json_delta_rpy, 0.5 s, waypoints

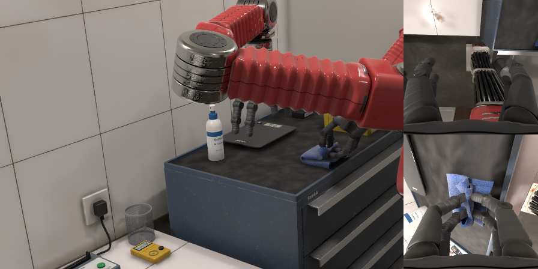R 437 -205 35, 54 1 -84, -84 -4 -54, 5, tips 18 -13 146, 18 8 145, -18 9 144, -18 -11 147. L 398 165 234, 0 0 -100, 0 -100 0, 126, tips 18 74 147, 18 -74 147, -18 -74 147, -18 74 147. Camera -348 1178 629, 64 -70 -32, -75 -65 -8

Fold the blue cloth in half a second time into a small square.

{"right": {"position": {"x": -21.1, "y": -0.5, "z": 25.1}, "grip": 0.34, "thumb": {"thumb_x": 0.0, "thumb_y": -16.9, "thumb_z": 0.8}, "index": {"index_x": 0.0, "index_y": 21.3, "index_z": 1.7}, "middle": {"middle_x": 0.0, "middle_y": 20.9, "middle_z": 2.5}, "ring": {"ring_x": 0.0, "ring_y": -18.3, "ring_z": 0.1}}, "left": {"position": {"x": -0.1, "y": -0.1, "z": 0.1}}}
